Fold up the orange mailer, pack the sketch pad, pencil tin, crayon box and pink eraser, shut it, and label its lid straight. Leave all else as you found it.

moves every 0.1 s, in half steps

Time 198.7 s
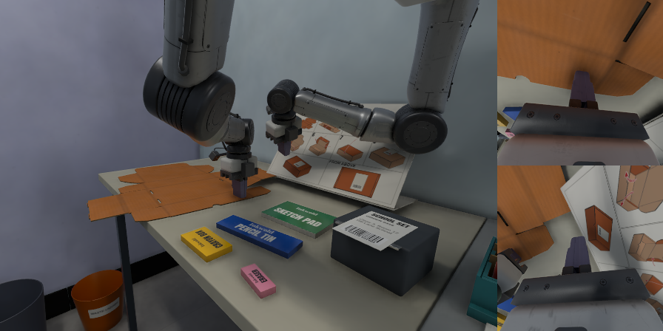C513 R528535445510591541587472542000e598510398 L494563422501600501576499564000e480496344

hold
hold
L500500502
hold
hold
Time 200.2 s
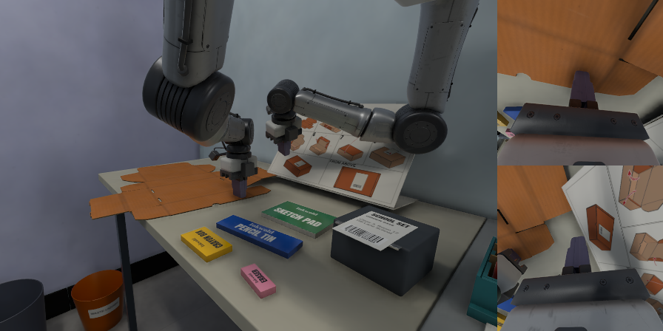C513 R528535445510591541587472542000e598510398 L494562422501600501576499564000e480496344

hold
hold
L503500503
hold
hold
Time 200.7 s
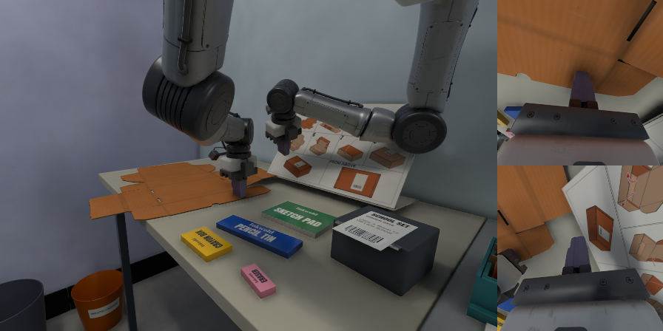C513 R527535446510591541587472542000e598510398 L494562422501600501576499564000e480496344

hold
hold
L502500501
hold
hold
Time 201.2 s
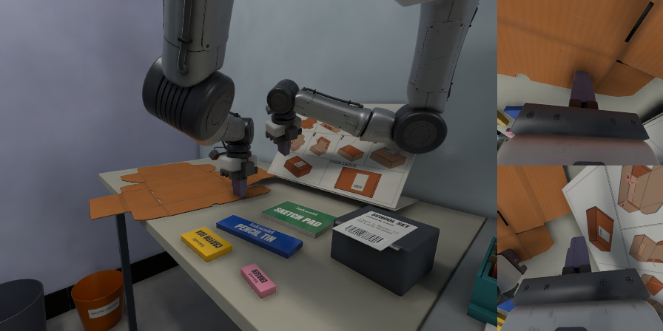C513 R528535445510591541586472542000e598510398 L494562422501600501576499564000e479496344

hold
hold
hold
hold
hold
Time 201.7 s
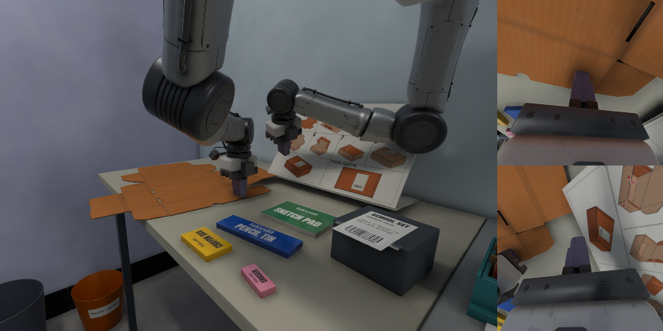C513 R528535445510591541586472542000e598510398 L494562422501600501576499564000e479496344

hold
hold
hold
hold
hold
hold
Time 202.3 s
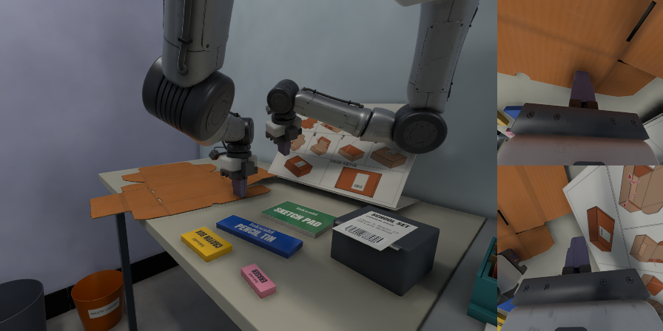C513 R528535445510591541586472542000e598510398 L494562422501600501576498564000e479496344

hold
hold
hold
hold
hold
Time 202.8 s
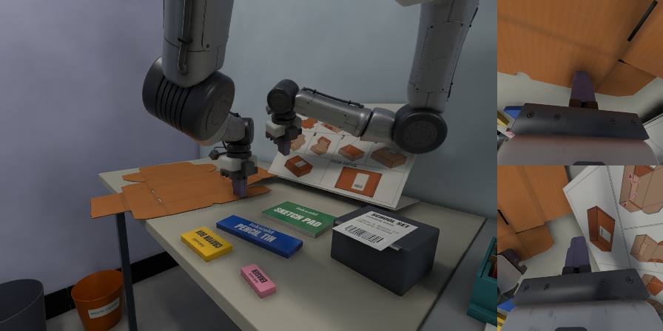C513 R528535445510591541586472542000e598510398 L494562422501600501576498564000e479496344

hold
hold
hold
hold
hold
hold
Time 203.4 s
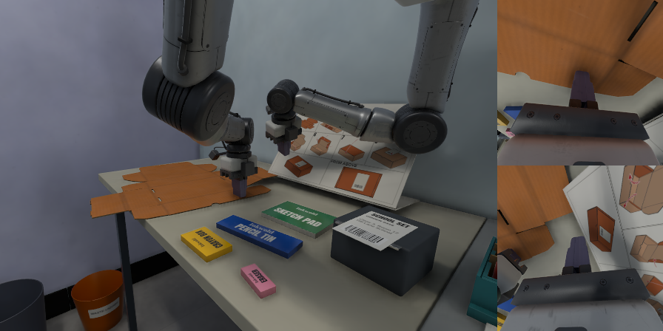C513 R528535445510591541586472542000e598510398 L494562422501600501576499564000e479496344

hold
hold
hold
L502500501
hold
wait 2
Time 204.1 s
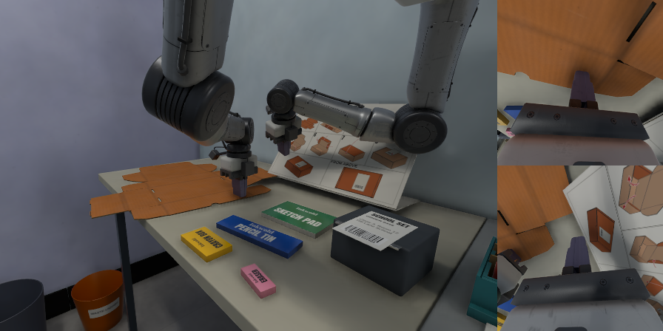C513 R528535445510591541586472542000e598510398 L494562422501600501576499564000e479496344

hold
hold
hold
hold
hold
